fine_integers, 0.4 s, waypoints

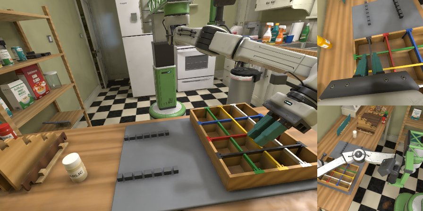R 1001 -1 969, -7 -66 -75, -99 11 0, 17. Base. Camera 1243 -296 1247, -87 14 -47, 20 98 -8
100105,-134,96854,16920,-18843,6397,1655,0,0,0

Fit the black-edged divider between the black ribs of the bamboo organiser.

100699,-3460,104026,16964,-18824,6330,5655,-3,-2,0
